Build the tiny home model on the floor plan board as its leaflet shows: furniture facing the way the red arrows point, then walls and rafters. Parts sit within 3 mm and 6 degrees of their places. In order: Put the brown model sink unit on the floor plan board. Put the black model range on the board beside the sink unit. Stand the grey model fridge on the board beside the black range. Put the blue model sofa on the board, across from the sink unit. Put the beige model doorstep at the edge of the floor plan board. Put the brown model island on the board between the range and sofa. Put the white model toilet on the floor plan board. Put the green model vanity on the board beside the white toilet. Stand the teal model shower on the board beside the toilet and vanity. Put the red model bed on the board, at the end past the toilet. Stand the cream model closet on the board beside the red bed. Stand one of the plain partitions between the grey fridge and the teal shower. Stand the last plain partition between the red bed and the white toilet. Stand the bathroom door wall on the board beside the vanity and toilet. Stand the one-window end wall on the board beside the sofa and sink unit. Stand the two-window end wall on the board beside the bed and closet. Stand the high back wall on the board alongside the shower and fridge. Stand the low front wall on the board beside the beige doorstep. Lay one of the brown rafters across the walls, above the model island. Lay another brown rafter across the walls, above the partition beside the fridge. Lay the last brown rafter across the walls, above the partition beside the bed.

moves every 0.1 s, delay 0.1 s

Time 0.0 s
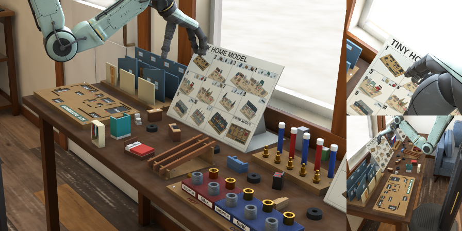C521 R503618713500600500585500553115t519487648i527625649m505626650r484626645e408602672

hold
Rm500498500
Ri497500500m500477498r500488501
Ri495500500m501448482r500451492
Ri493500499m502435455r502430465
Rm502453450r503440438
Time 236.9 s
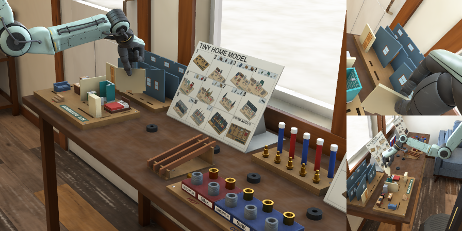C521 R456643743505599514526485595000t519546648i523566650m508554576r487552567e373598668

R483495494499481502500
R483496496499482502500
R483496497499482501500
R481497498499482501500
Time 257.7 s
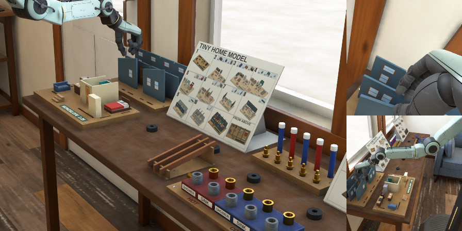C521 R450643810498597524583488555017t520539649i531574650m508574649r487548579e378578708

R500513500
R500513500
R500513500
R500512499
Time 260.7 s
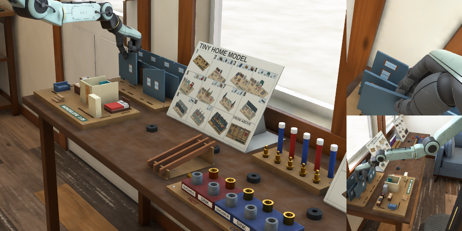C521 R450646810498597524583488555001t520546648i530567650m508566649r487550569e378577708

R499499501500499500500
R495499502500496500500
R491499504501493500500
R484498506501489500500
R478498508500486500500
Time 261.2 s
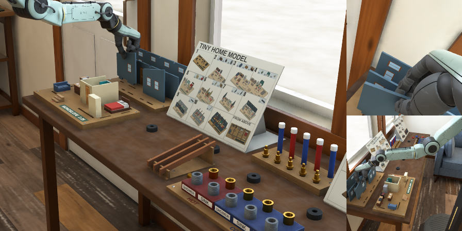C521 R448646811497597524579488560001t520546648i530567650m508566649r487551568e378577708

R475498510500483500500
R473498512500481501500
R473497512500481501500
R473497511500481501500
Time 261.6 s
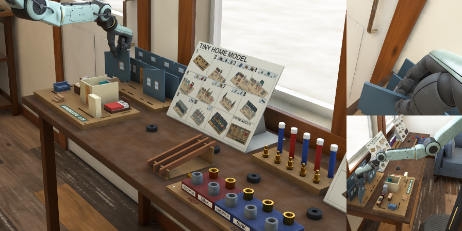C521 R437645815491597522562488578001t520546648i530567650m508566649r487551568e377578708

R473497509500481500500
R473497508500481500500
R474497507500481501500
R474497506500481501500
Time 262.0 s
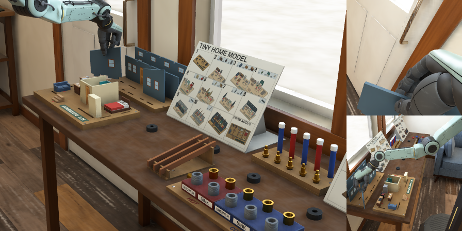C521 R424644820486597518537488592001t520546648i530567650m508566649r487551568e378575711

R474497505500481501500
R474498503500481501500
R474497501500481501500
R474497498499481501500
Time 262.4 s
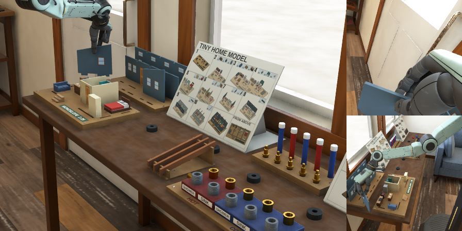C521 R413643822481597513509488599001t520546648i530567650m508566649r487551568e379571715

R476497495499481501500
R476497491500481500500
R477497487500481500500
R477498482499481501500
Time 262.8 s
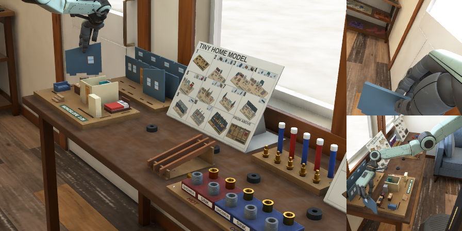C521 R402642820478597507480488597001t520546648i530567650m508566649r487551568e380567718

R479496475499481501500
R481498467499482501500
R484503462499483501500
R487508463499486501500
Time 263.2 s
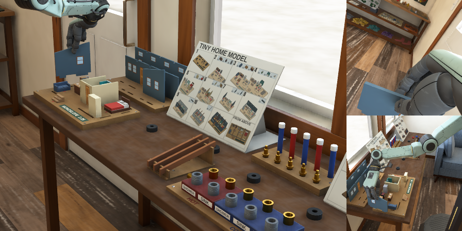C521 R393641811478597501456489589001t520546648i530567650m508566649r487551568e377572714

R494513476499492501500
R500515490
R501509497
hold
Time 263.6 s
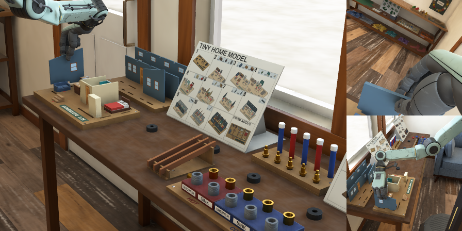C521 R389646799477597497442488581001t520546648i530567650m508566649r487551568e376577709

hold
hold
hold
R502501499499500500500
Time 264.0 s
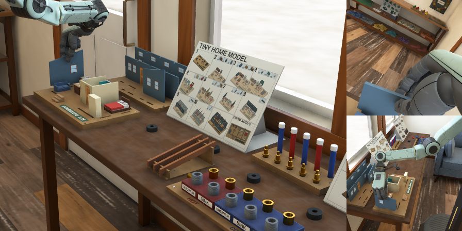C521 R389647798477597497442489581001t520546648i530567650m508566649r487551568e376577709

R503503497
hold
R500502499500500499500
R500502500
